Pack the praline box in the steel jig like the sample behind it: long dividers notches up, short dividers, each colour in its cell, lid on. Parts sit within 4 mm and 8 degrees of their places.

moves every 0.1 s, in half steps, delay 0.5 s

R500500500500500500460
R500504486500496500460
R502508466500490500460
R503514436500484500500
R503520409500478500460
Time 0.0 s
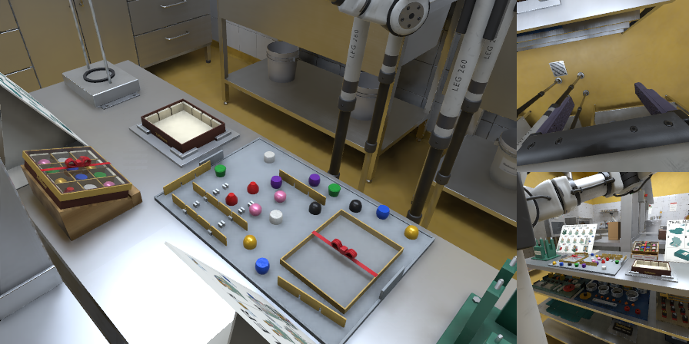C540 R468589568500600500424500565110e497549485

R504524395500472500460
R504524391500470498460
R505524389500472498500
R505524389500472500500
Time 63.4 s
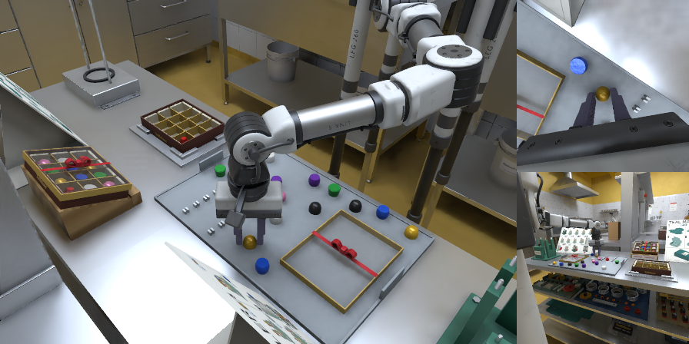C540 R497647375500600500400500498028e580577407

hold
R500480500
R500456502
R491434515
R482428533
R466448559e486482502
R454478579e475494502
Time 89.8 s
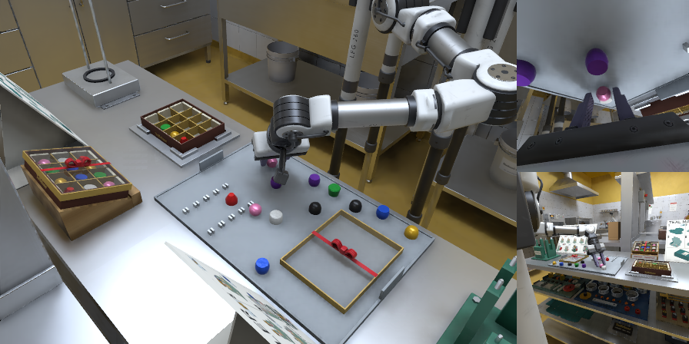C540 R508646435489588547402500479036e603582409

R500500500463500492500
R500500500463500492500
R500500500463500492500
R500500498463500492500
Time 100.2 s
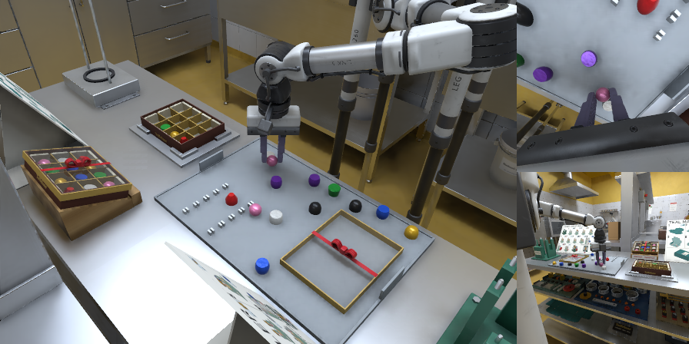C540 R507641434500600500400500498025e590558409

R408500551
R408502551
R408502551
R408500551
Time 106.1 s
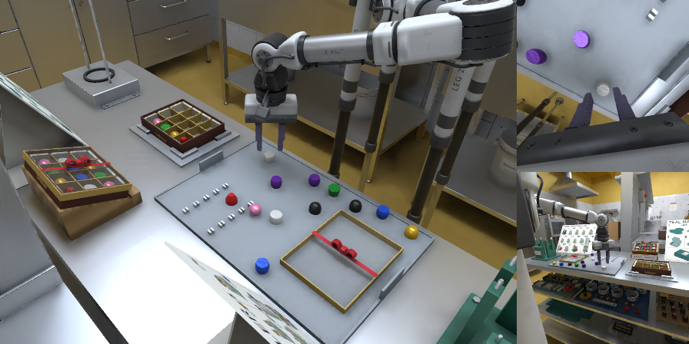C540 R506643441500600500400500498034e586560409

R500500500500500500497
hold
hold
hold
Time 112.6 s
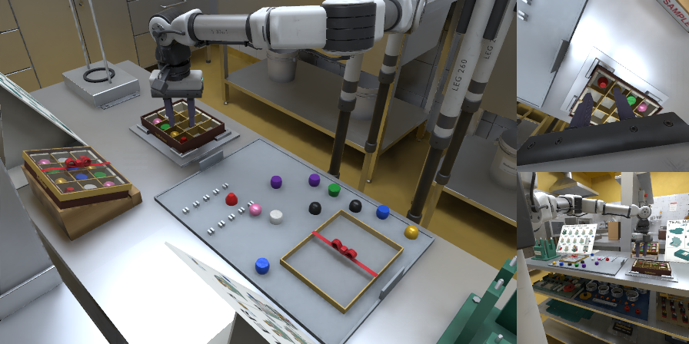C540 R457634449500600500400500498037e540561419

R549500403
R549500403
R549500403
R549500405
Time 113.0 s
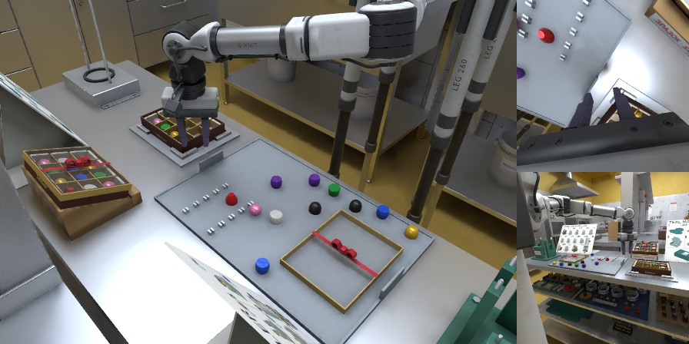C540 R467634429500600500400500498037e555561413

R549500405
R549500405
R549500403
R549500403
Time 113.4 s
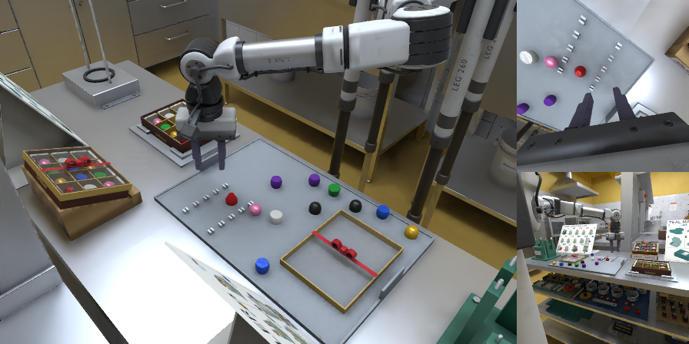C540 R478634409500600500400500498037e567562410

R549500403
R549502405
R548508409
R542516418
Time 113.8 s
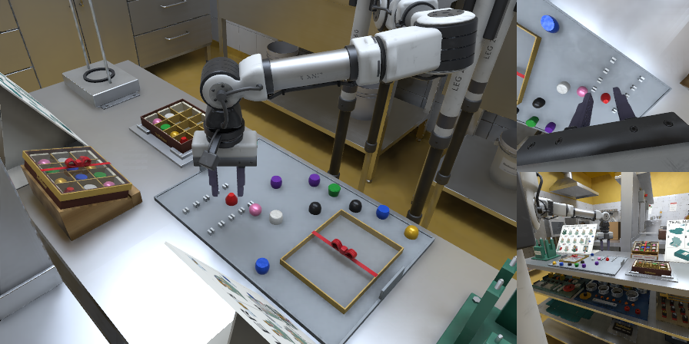C540 R488634389500600500400500498037e575564408

R528528444
R513534474
R503524494
R500510498
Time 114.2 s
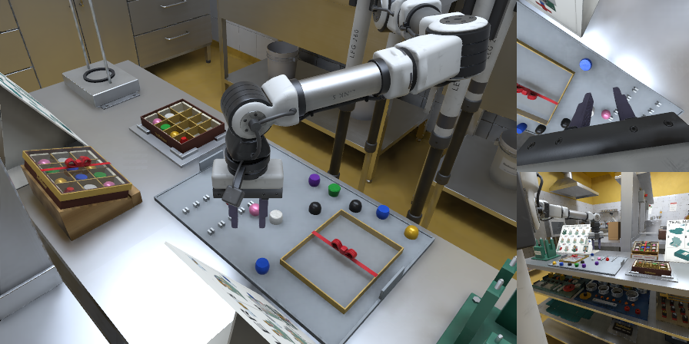C540 R499634369500600500400500498037e579566408

hold
hold
hold
hold
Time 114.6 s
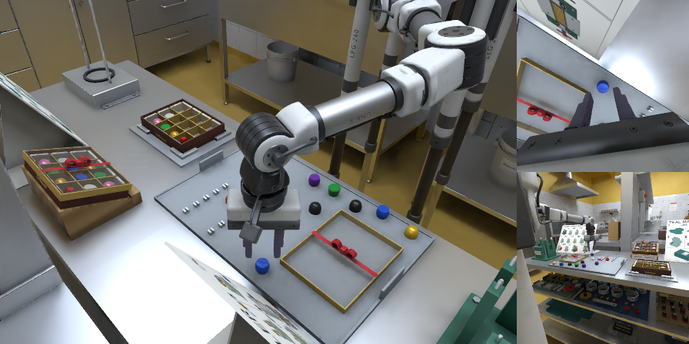C540 R503640361500600500400500498037e579570407

hold
R498512500500500500497
R498524500
R498528500
R500524498
R500514500
hold
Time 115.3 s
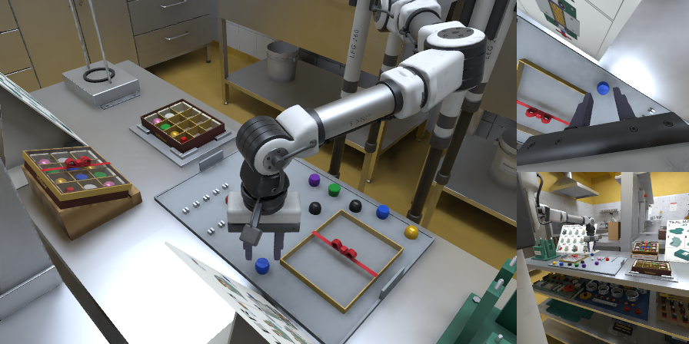C540 R503640361500600500400500498037e579570407

hold
R500500500500500500497
hold
R500500500500500500497
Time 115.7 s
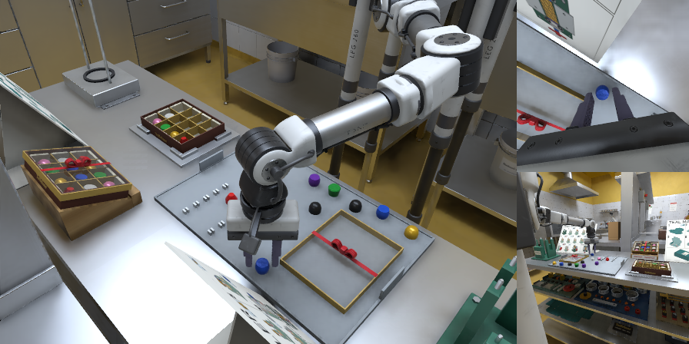C540 R503646361500600500400500498034e578573407

hold
R500500500500500500497
hold
R500500500500500500497
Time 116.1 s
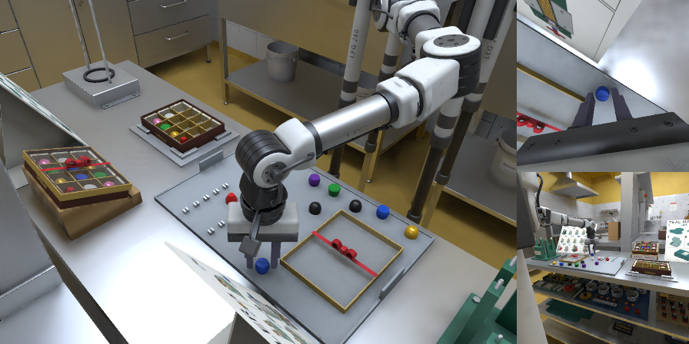C540 R502646361500600500400500498031e578573407

hold
hold
R500500500500500500497
hold
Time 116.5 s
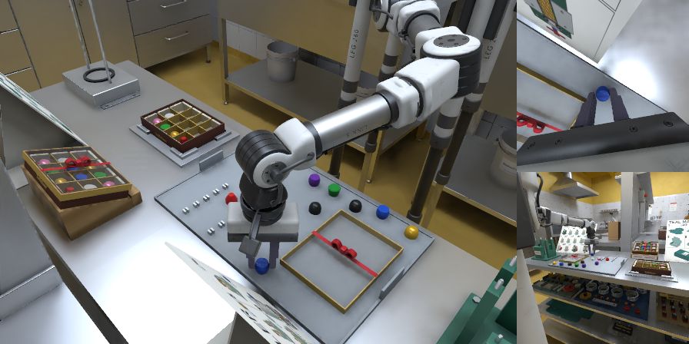C540 R502646361500600500400500498025e578573407

hold
R500478500
R500454502
R493430517
R481426539
R466448567
R456480590
R452500601
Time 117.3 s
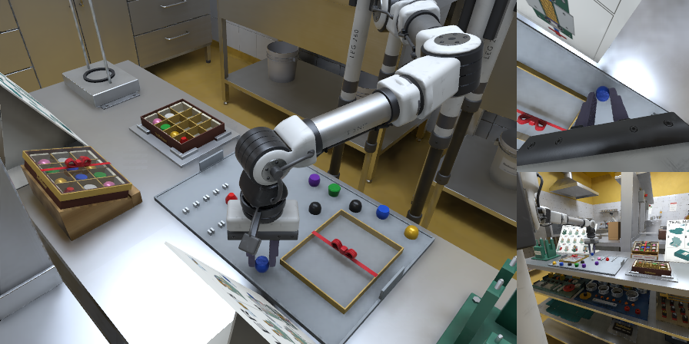C540 R502641361500600500400500498025e579571407

R450500603
R450500601
R452500601
R452502601
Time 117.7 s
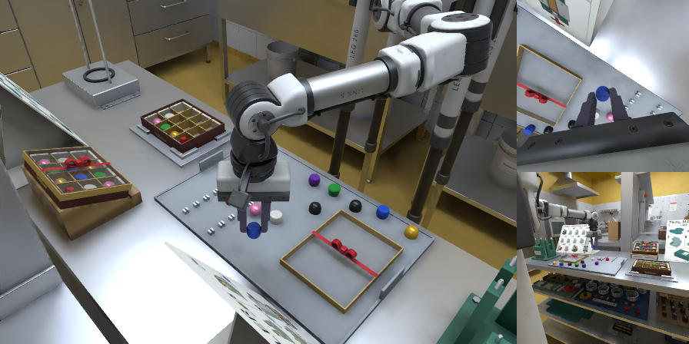C540 R496631374500600499400500498025e579564408

R452500601
R450500601
R450500603
R452500603
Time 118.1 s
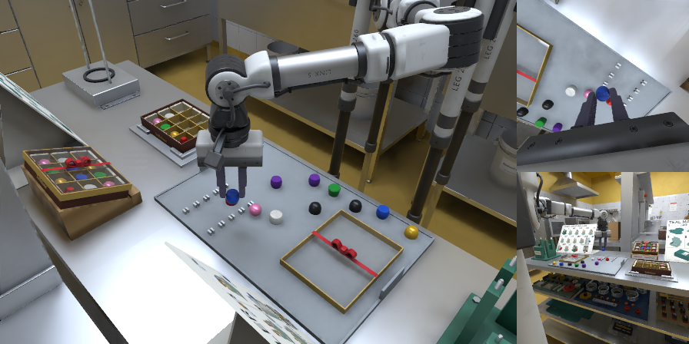C540 R486631395500600499400500498025e574562409

R452500601
R452500601
R450500601
R450500601
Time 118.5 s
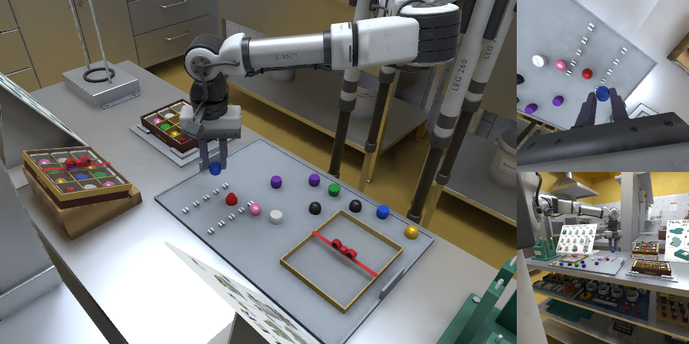C540 R475631417500600499400500498025e564560411

R452500601
R452500601
R452500601
R452502601
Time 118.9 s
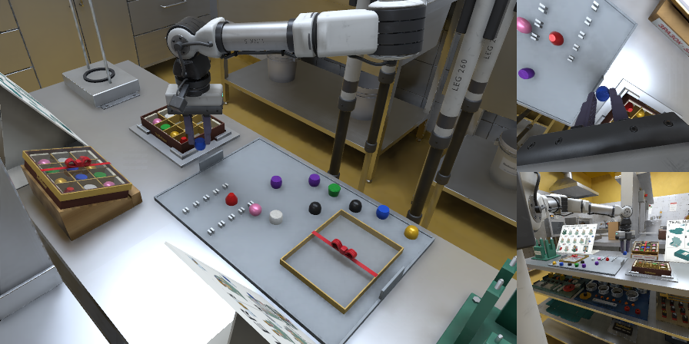C540 R465631438500600500400500498025e550560415

R455508596
R466528569
R479548539
R491550515
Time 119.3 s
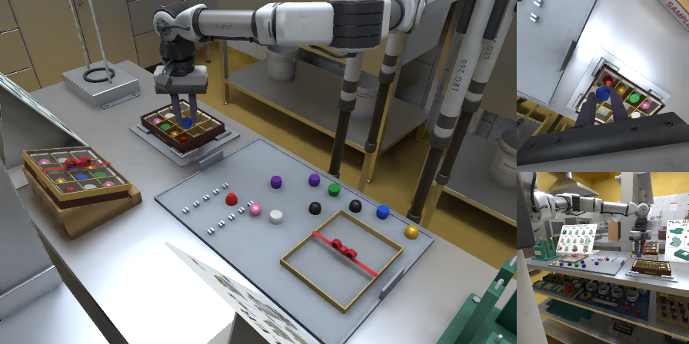C540 R454631459500600500400500498025e535560422

R499536504
R500518500
R500508498
hold
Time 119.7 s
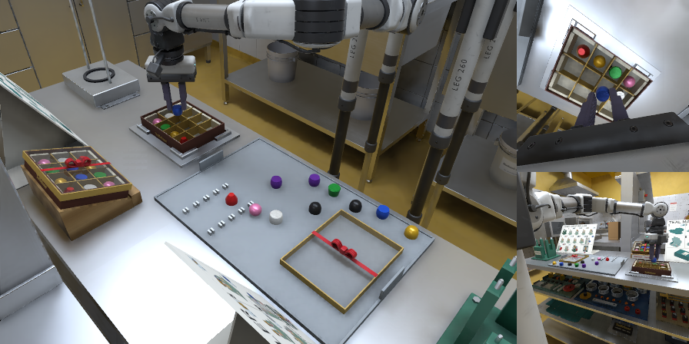C540 R447636474500600500400500498025e524563430

hold
R500500500
hold
hold
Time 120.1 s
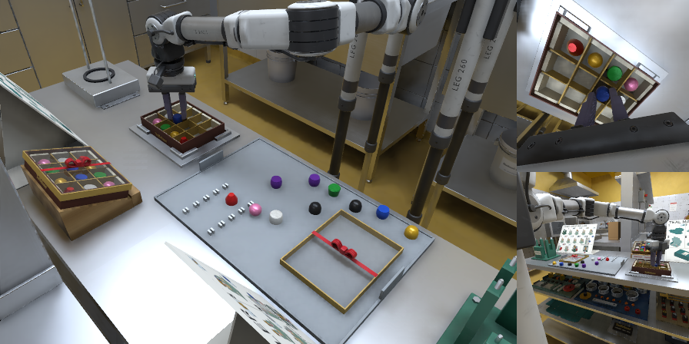C540 R447642475500600500400500498025e523566430

R500500500500500500505
hold
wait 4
R502478500
R509458495500500500507
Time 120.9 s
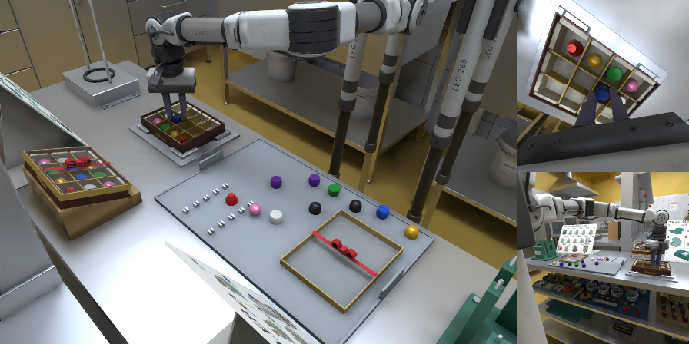C540 R447642475500600500400500498030e523566430

R535458475
R565470454e564470456
R585486441e584472447
R592494438
R594500437
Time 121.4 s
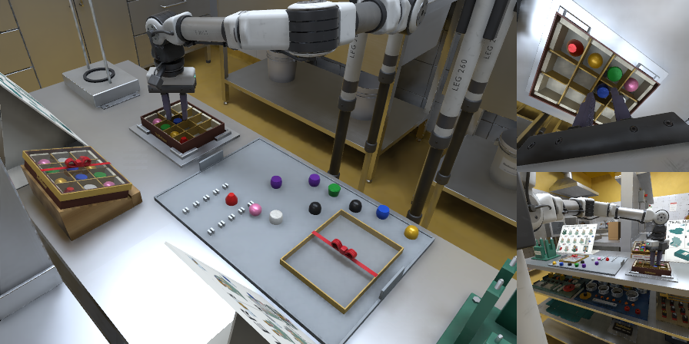C540 R447639475500600500400500498030e524564430

R592500436
R592500436
R592500436
R594500435
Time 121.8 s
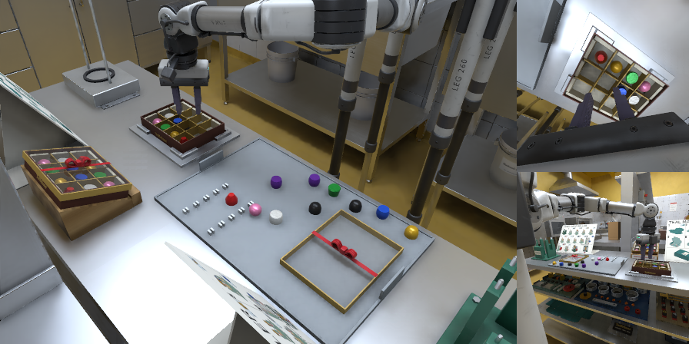C540 R461634465500600500400500498037e540558420

R594500437
R592500436
R592500436
R592500436
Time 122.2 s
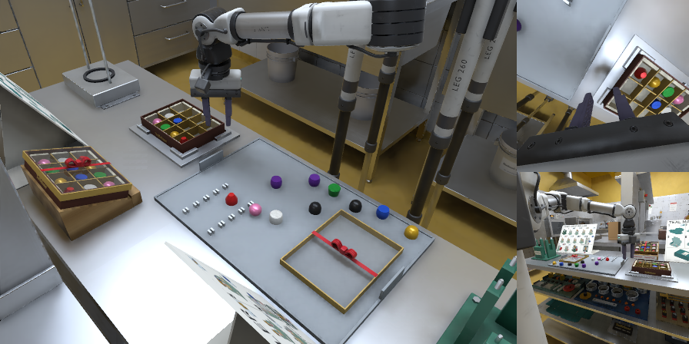C540 R480633452499600500400499498037e562556412

R592500436
R592500436
R592502436
R592502436
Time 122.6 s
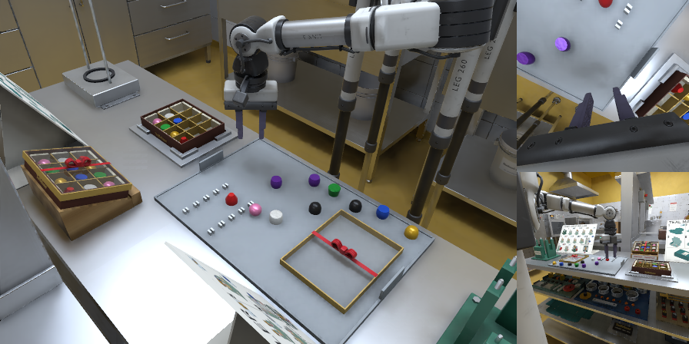C540 R500633439499600500400499498037e586555410

R594500437
R594500437
R592500436
R592500436
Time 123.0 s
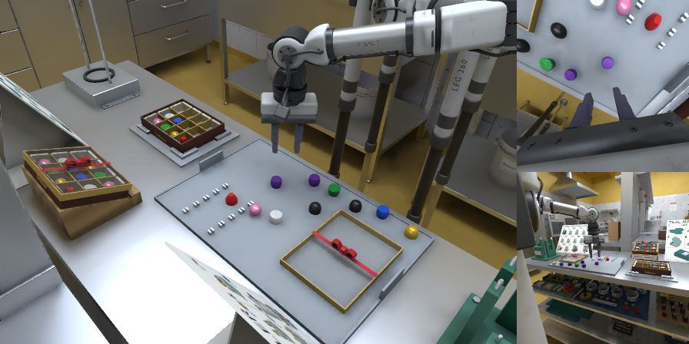C540 R520633426500600500400500498037e610554414

R592502436
R590506438
R581514443
R555526463
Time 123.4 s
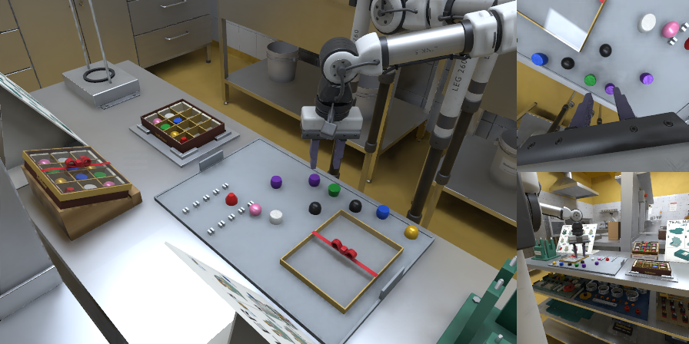C540 R540634413500600500400500498037e629555423

R525534482
R507526495
R500512498
hold
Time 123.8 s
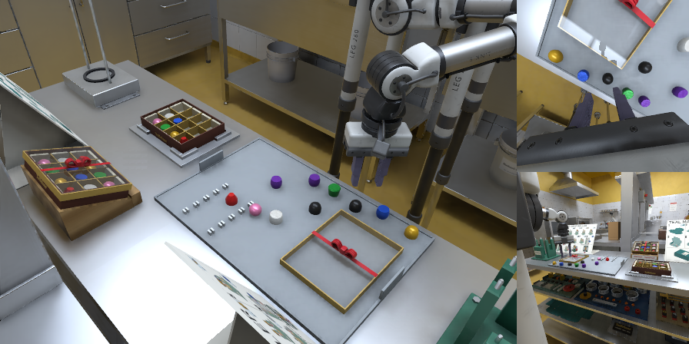C540 R561635398500600500400500498037e642557432

hold
R500500500
hold
hold
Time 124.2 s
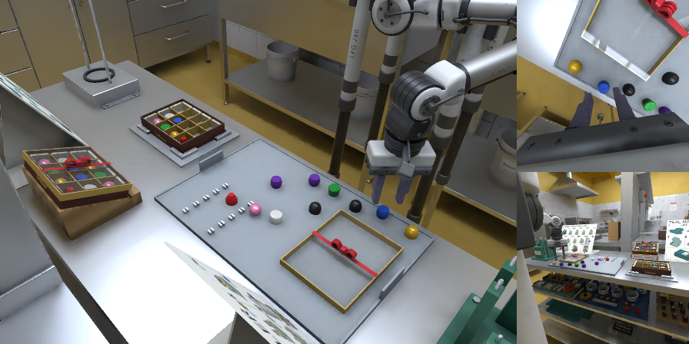C540 R564640396500600500400500498037e643560433

R498512500500500500497
R496524497
R496528497
R498524500
R500516500
R500506500
hold
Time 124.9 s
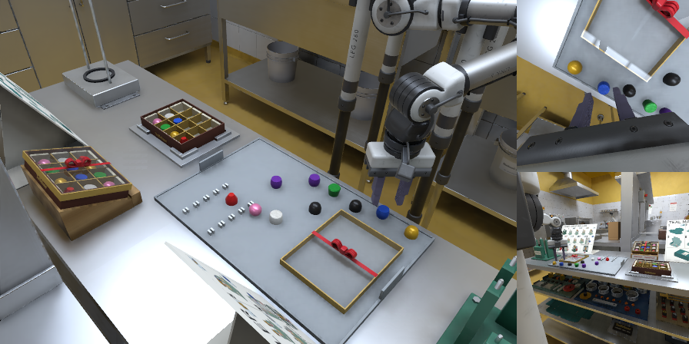C540 R564642396500600500400500498037e643561432

R500498500500500500497
hold
R500500500500500500497
hold
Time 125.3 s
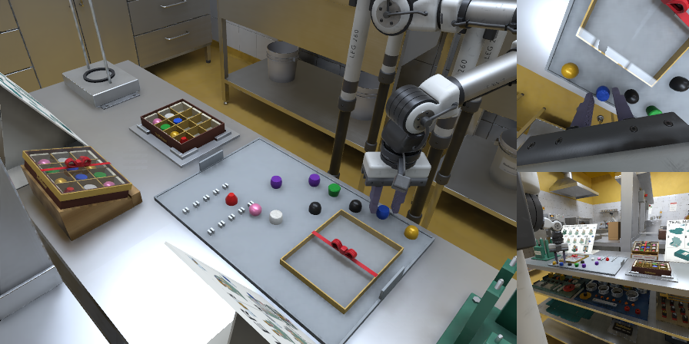C540 R564646396500600500400500498034e642563431

R500500500500500500497
R500500500
R500500500500500500497
hold
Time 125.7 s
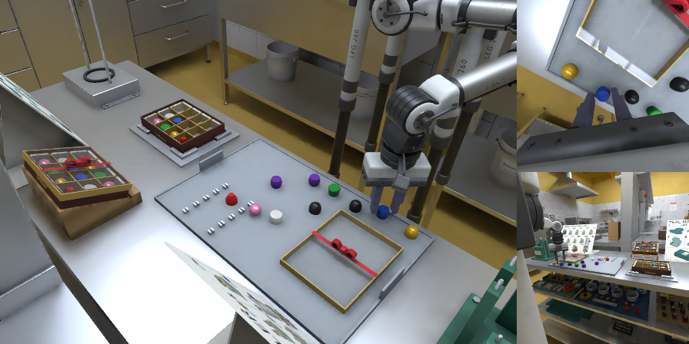C540 R564646396500600500400500498028e642563431

hold
hold
R500476500
R498452502
R482432513
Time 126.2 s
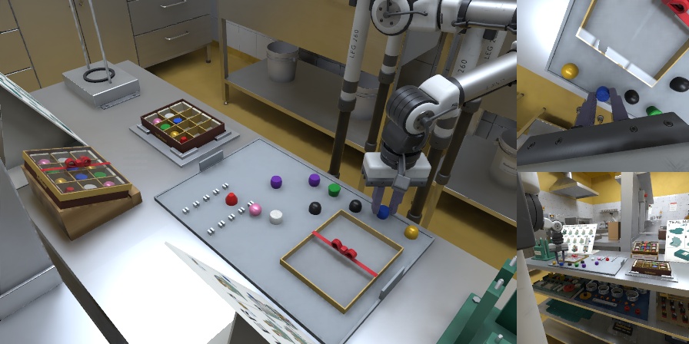C540 R564646396500600500400500498025e642563431

R459428528
R432452545
R413482558
R406498563
R404500563
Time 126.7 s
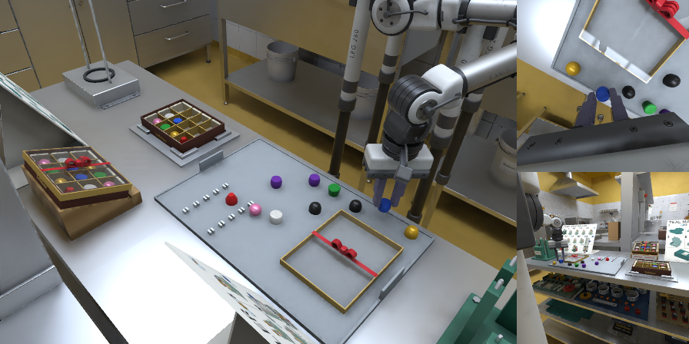C540 R562637397500600500400500498025e642558432

R404500565
R404500565
R404500565
R404500563
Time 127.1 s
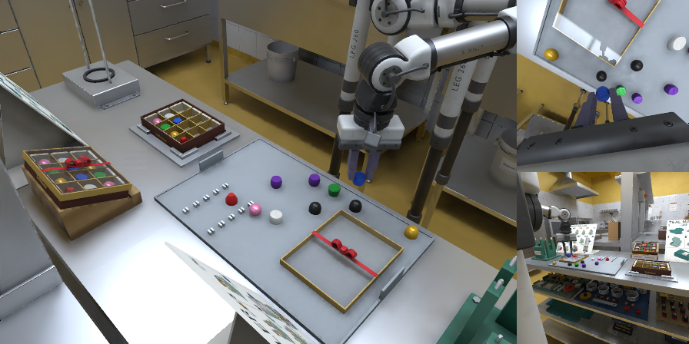C540 R546631407500600500400500498025e632553425

R404500563
R404500565
R404500565
R404500563
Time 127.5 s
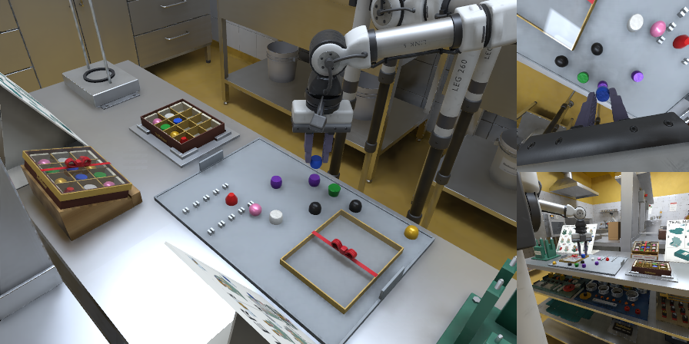C540 R525631421500600500400500498025e613552416

R404500565
R404500565
R404500565
R404500565
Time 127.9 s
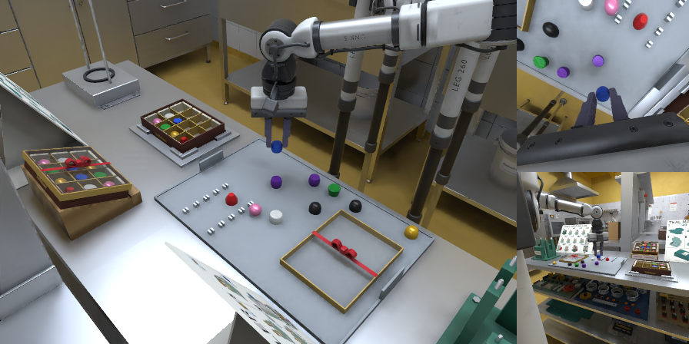C540 R505631434500600500400500498025e589553411

R404500565
R404500563
R404500563
R409506560
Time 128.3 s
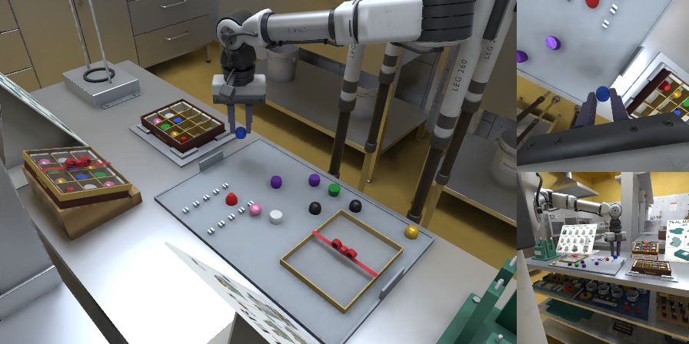C540 R484631447500600500400500498025e565554412

R433528546
R459550528500500502497
R482550511
R493536503
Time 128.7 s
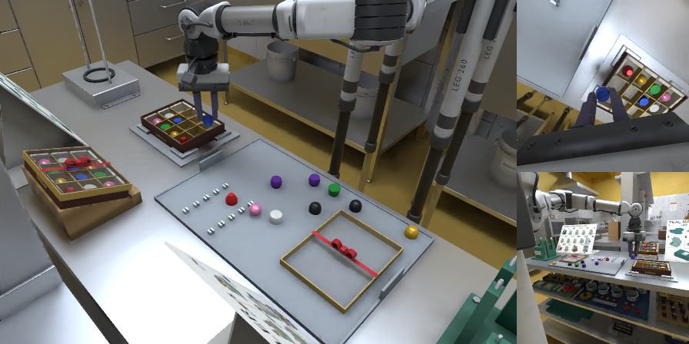C540 R464631461501600500400501498025e542556419

R500518498
R502508498
hold
R500502500
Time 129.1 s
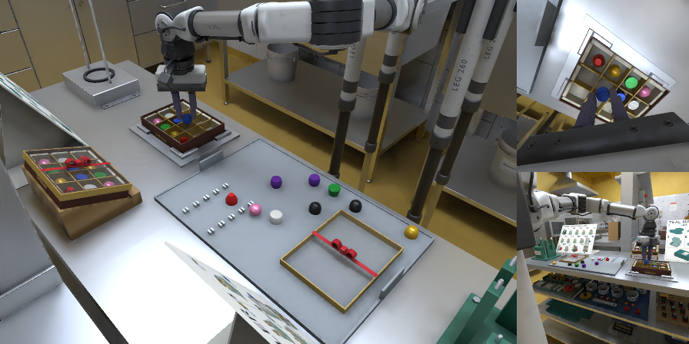C540 R454639468500600500400500498025e531562425

hold
hold
hold
R500498500500500500504
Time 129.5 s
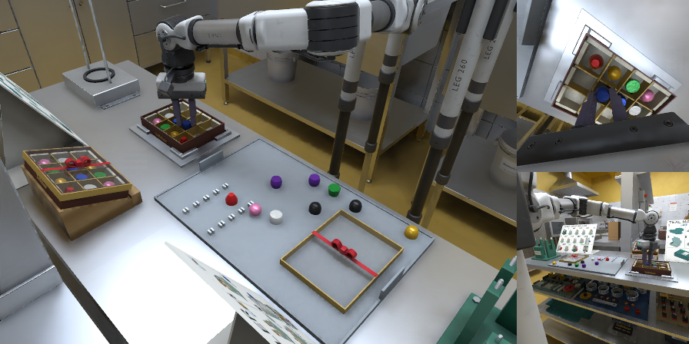C540 R454642467500600500400500498025e531563425

hold
R500500500
hold
hold
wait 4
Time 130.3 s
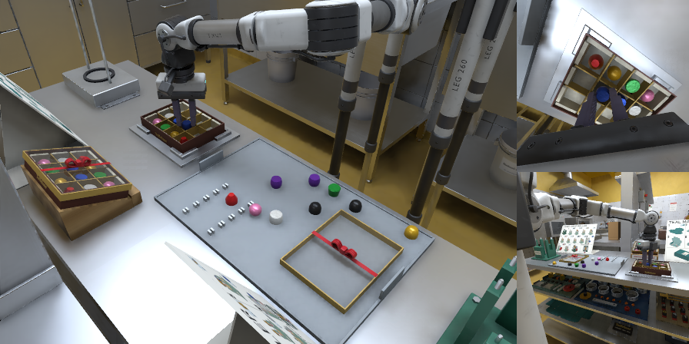C540 R454642467500600500400500498025e530563425

hold
R500478500
R505458493500500500509
R526456466
R547472435
R559486415500498500500
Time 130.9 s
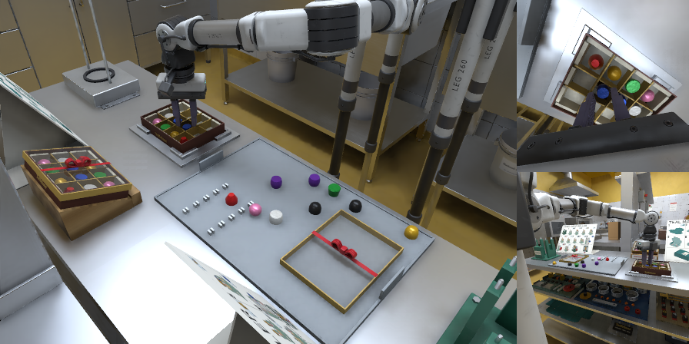C540 R454642467500600500400500498029e530563425

R564496411
R566500410
R566500410500498498500
R566500408
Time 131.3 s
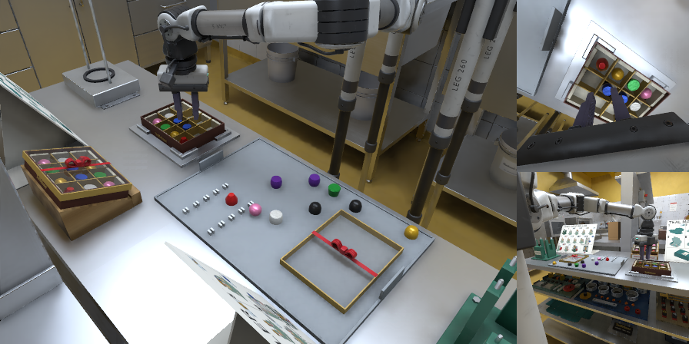C540 R459634461500600500400500498029e538559421

R566500410500498500500
R566500410
R566500410
R566500410500498498500
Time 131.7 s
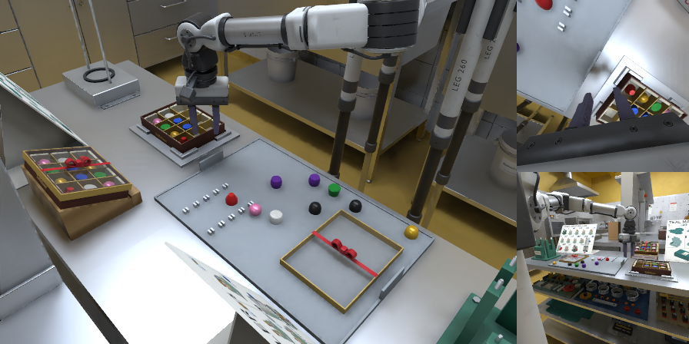C540 R473634442500600500400500497038e556558413

R566500410
R566500410500498500500
R564502409
R562506411500498500500
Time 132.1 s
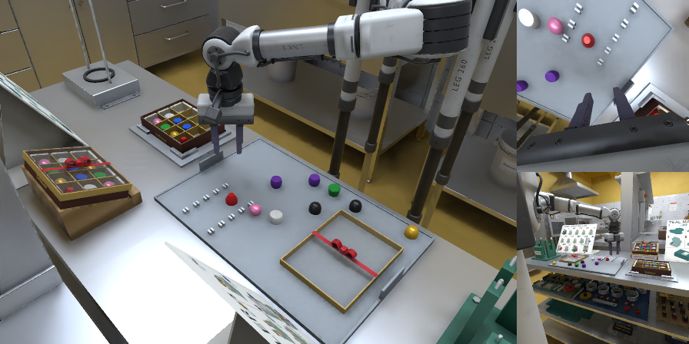C540 R487634423499600500400499496038e574557410

R558514421
R540526446
R518534475
R505526493
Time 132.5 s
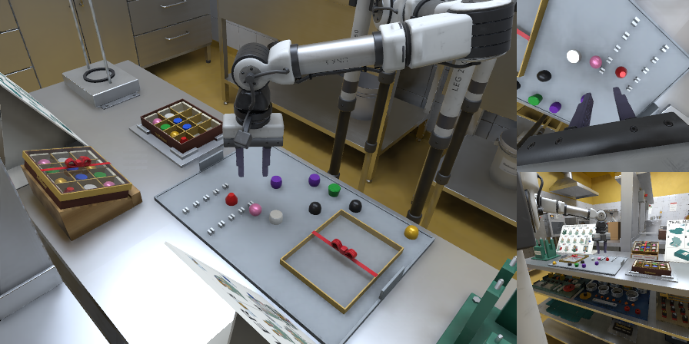C540 R501634404499600500400499494038e589558409

R500512498
hold
hold
hold
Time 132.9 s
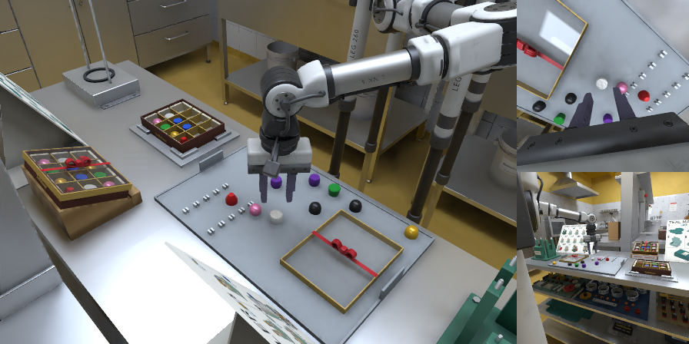C540 R510638392500600501400500494038e596562409

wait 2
R498514500500500500497
R498528498
R498532498
R498526498
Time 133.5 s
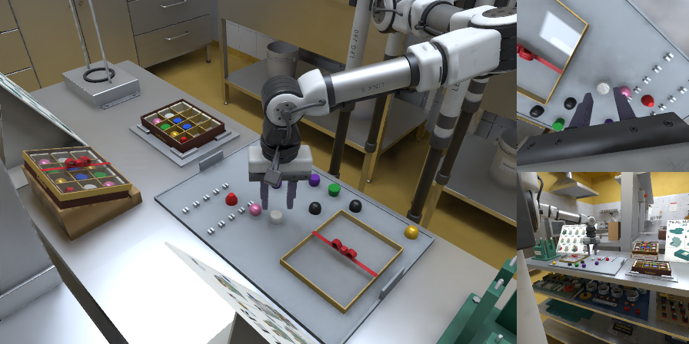C540 R510640392500600500400500494038e596562409

R500516500
hold
R500500500
R500500500500500500497
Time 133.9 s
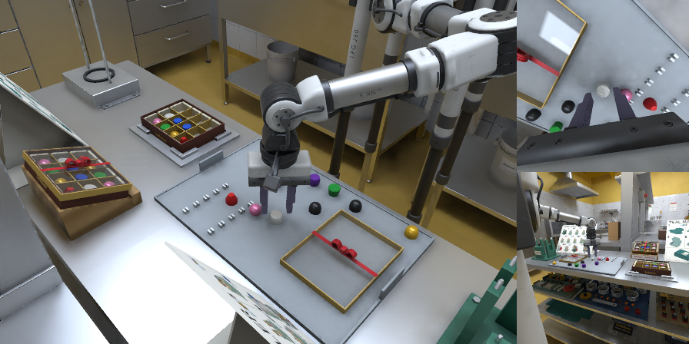C540 R509644392500600500400500494034e595565409

hold
R500500500500500500497
hold
R500500500500500500497
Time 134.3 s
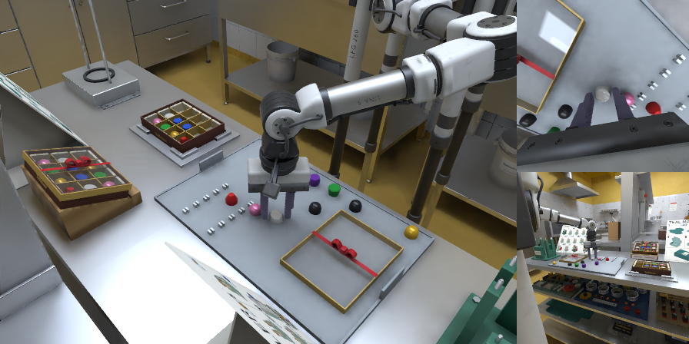C540 R509647392500600500400500494035e595566409

hold
R500500500500500500497
hold
hold
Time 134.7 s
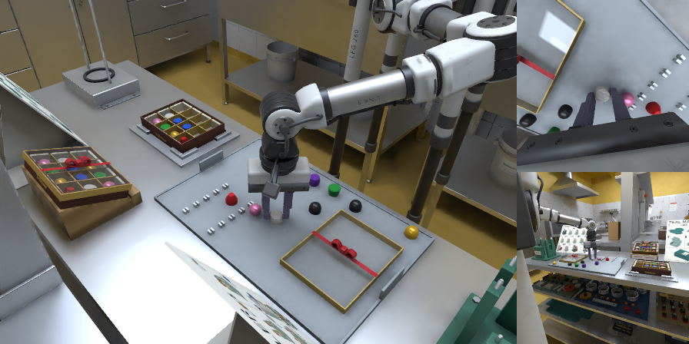C540 R509647392500600500400500494029e595566409

hold
R500476500
R498452502
R486432520
R471428542
R454452567
R441482585
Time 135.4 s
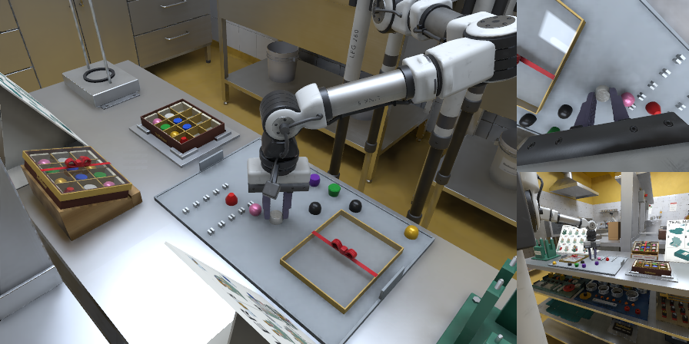C540 R509645392500600500400500494026e595565409

R435498597500502500500
R433500596
R435500597500502500500
R435500597
